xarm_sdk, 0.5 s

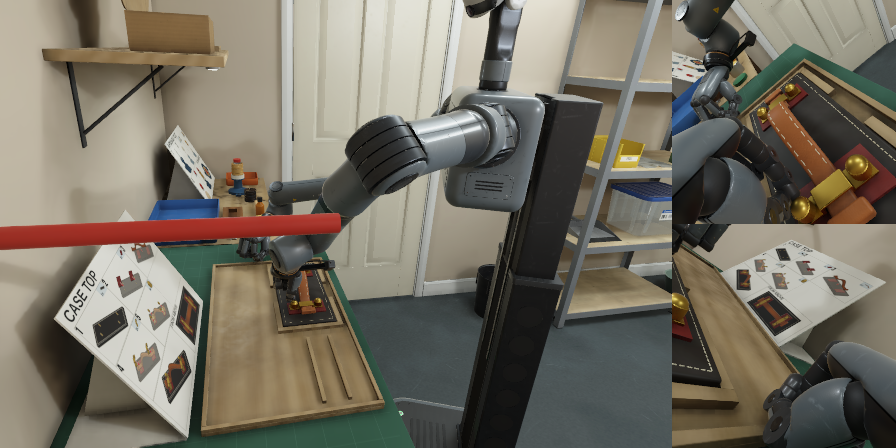R 652 -20 830, 13 40 -91, 29 86 42, 0, tips 35 62 81, 22 21 99, 6 44 75, -13 40 67. L 467 187 868, 3 -4 -100, -39 92 -5, 0, tips 15 -51 117, 24 -54 123, 6 -45 64, -14 -42 57. Base. Camera 216 1037 1440, 16 -91 -38, -98 -19 5
right.set_servo_cartesian([651.7, -20.1, 830.2, 155.0, -0.3, 161.3])
right.set_gripper_position(0)
right.move_thumb(35.5, 61.7, 81.4)
right.move_index(21.7, 20.6, 98.7)
right.move_middle(5.6, 43.9, 75.3)
right.move_ring(-13.1, 39.9, 67.1)
left.set_servo_cartesian([467.1, 186.5, 868.1, -177.3, 0.4, -157.2])
left.set_gripper_position(0)
left.move_thumb(15.3, -50.6, 116.7)
left.move_index(24.2, -54.3, 123.2)
left.move_middle(5.6, -44.6, 63.7)
left.move_ring(-13.5, -42.5, 56.9)
base.move(0.0, 0.0, 0.0)

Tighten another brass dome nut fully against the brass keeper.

right.set_servo_cartesian([650.2, -19.4, 826.8, 155.2, -0.1, 161.2])
right.set_gripper_position(14)
right.move_thumb(28.4, 43.9, 87.4)
right.move_index(26.7, 79.5, 122.3)
right.move_middle(5.6, 43.9, 75.2)
right.move_ring(-13.0, 39.7, 67.7)
left.set_servo_cartesian([465.4, 188.2, 868.8, -177.0, 0.3, -157.7])
left.move_thumb(18.8, -52.7, 116.9)
left.move_index(23.1, -37.4, 115.9)
left.move_middle(5.6, -44.6, 63.6)
left.move_ring(-13.3, -41.7, 57.6)
